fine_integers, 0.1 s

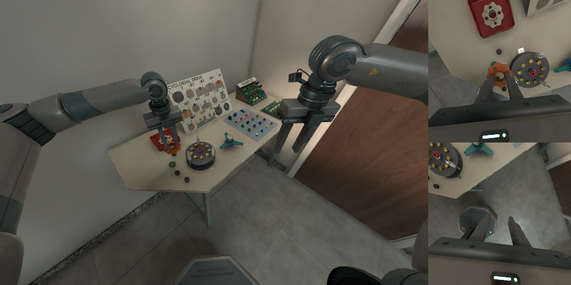R 439 -263 1008, 0 0 -100, 0 -100 0, 50. L 588 152 902, 0 0 -100, 46 -89 0, 33. Base. Camera 137 -6 1348, 71 -5 -70, -7 -100 0
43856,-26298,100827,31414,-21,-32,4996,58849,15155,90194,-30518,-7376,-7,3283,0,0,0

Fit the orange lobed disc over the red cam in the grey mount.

43857,-26326,100826,31423,-22,-27,4996,60273,9105,90718,-30766,-6255,-52,2284,-11,5,-2
